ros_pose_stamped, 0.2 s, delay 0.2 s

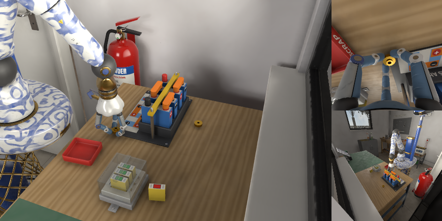R 399 82 18, 1 0 -100, 72 69 1, 22, tips 0 -14 142, 20 6 144, -20 8 145. Base. Camera 825 -585 692, -26 75 -61, 94 33 0
pose: {position: {x: 0.3986, y: 0.0816, z: 0.0184}, orientation: {x: 0.392, y: 0.920, z: 0.003, w: 0.005}}
gripper: {position: 0.0216}
thumb: {thumb_x: 0.0000, thumb_y: -0.0141, thumb_z: 0.1421}
index: {index_x: 0.0198, index_y: 0.0059, index_z: 0.1443}
middle: {middle_x: -0.0200, middle_y: 0.0081, middle_z: 0.1448}
base: {forward: 0.0000, left: 0.0000, turn_left: 0.000}

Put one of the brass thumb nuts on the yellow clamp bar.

pose: {position: {x: 0.3993, y: 0.0706, z: 0.0543}, orientation: {x: 0.449, y: 0.893, z: 0.030, w: 0.004}}
gripper: {position: 0.0067}
thumb: {thumb_x: 0.0000, thumb_y: -0.0124, thumb_z: 0.1414}
index: {index_x: 0.0064, index_y: 0.0039, index_z: 0.1389}
middle: {middle_x: -0.0065, middle_y: 0.0038, middle_z: 0.1388}
base: {forward: 0.0000, left: 0.0001, turn_left: 0.000}
